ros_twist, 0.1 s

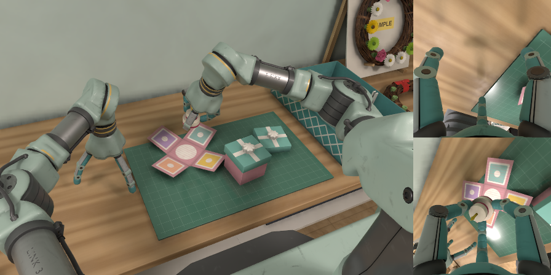R 634 -96 952, 41 10 -91, -88 -21 -42, 40, tips 0 -28 146, 25 14 147, -24 14 147. L 607 148 852, 0 3 -100, 86 -52 -2, 142, tips 0 82 147, 71 -41 147, -71 -41 147. Base. Camera -19 199 1540, 65 -34 -68, -41 -91 7

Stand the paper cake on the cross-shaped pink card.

right_twist: {linear: {x: -0.005, y: 0.005, z: -0.133}, angular: {x: 0.00, y: 0.00, z: 0.00}}
right_gripper: {position: 0.026}
right_thumb: {thumb_x: 0.000, thumb_y: 0.000, thumb_z: 0.000}
right_index: {index_x: 0.000, index_y: 0.000, index_z: 0.000}
right_middle: {middle_x: 0.000, middle_y: 0.000, middle_z: 0.000}
left_twist: {linear: {x: 0.000, y: 0.000, z: 0.000}, angular: {x: 0.00, y: 0.00, z: 0.00}}
left_gripper: {position: 0.142}
left_thumb: {thumb_x: 0.000, thumb_y: 0.000, thumb_z: 0.000}
left_index: {index_x: 0.000, index_y: 0.000, index_z: 0.000}
left_middle: {middle_x: 0.000, middle_y: 0.000, middle_z: 0.000}
cmd_vel: {linear: {x: 0.000, y: 0.000}, angular: {z: 0.00}}
